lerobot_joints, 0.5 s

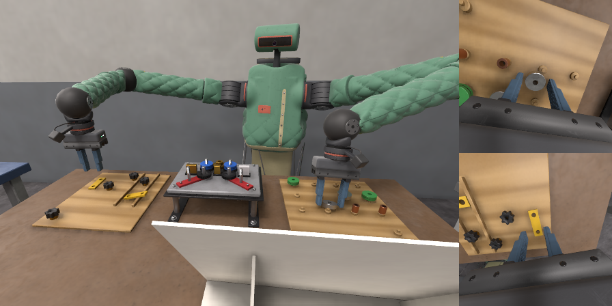R joints 116 66 -118 94 100 -86 11, 779 -546 65, 0 0 -100, 24 -97 0, 32. L joints 115 47 -119 116 -92 66 76, 745 192 19, 23 -3 -97, 13 -99 6, 48. Torso joints 532. Camera 1300 44 376, -90 -22 -38, -23 97 -1
{"right_j1.pos": 116.2, "right_j2.pos": 65.9, "right_j3.pos": -117.5, "right_j4.pos": 93.9, "right_j5.pos": 100.0, "right_j6.pos": -85.6, "right_j7.pos": 11.2, "right_grip.pos": 29, "left_j1.pos": 114.5, "left_j2.pos": 46.5, "left_j3.pos": -119.0, "left_j4.pos": 115.6, "left_j5.pos": -91.9, "left_j6.pos": 66.1, "left_j7.pos": 75.7, "left_grip.pos": 44, "t1.pos": 532.5}

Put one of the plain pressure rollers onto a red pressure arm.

{"right_j1.pos": 116.2, "right_j2.pos": 65.9, "right_j3.pos": -117.5, "right_j4.pos": 93.9, "right_j5.pos": 100.0, "right_j6.pos": -85.6, "right_j7.pos": 11.2, "right_grip.pos": 29, "left_j1.pos": 114.5, "left_j2.pos": 46.5, "left_j3.pos": -118.9, "left_j4.pos": 115.5, "left_j5.pos": -91.9, "left_j6.pos": 66.2, "left_j7.pos": 75.7, "left_grip.pos": 0, "t1.pos": 532.5}
